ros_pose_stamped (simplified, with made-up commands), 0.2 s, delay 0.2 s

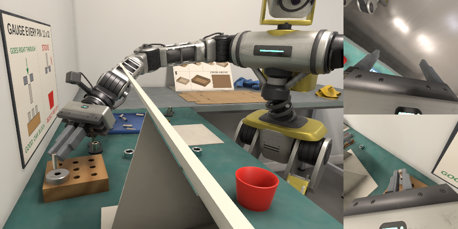R 720 -137 885, 80 32 -51, 37 -93 0, 10. L 303 463 960, 0 0 -100, 0 100 0, 110. Base. Camera 882 324 1096, -69 -67 -28, -70 71 3
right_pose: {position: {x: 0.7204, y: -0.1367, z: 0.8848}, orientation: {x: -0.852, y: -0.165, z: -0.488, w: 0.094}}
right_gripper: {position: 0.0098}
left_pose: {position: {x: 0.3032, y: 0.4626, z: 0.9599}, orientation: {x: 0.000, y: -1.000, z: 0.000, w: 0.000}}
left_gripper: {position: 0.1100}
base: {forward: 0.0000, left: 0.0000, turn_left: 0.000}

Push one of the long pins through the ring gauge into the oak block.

right_pose: {position: {x: 0.7193, y: -0.1360, z: 0.8779}, orientation: {x: -0.852, y: -0.163, z: -0.488, w: 0.095}}
right_gripper: {position: 0.0004}
left_pose: {position: {x: 0.3030, y: 0.4628, z: 0.9599}, orientation: {x: 0.000, y: -1.000, z: 0.000, w: 0.000}}
base: {forward: 0.0001, left: 0.0000, turn_left: 0.000}
